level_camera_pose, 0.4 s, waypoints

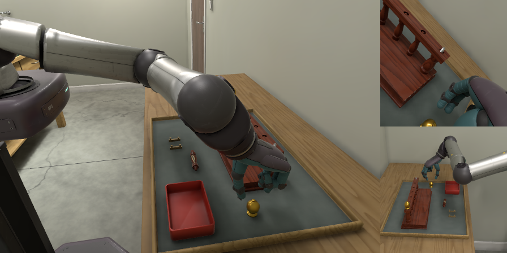R 116 332 351, 0 100 0, 91 0 41, 40, tips 15 20 124, 23 74 126, 7 74 125, -10 40 66, -22 39 59. Base. Camera 1265, -1 48 88, 100 2 0
R529583338500600500591500541040t500500500i500500500m500500500r500500500l500500500 B500500500

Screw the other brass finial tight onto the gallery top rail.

R530590337500600499591501541035t500501500i500498500m500498500
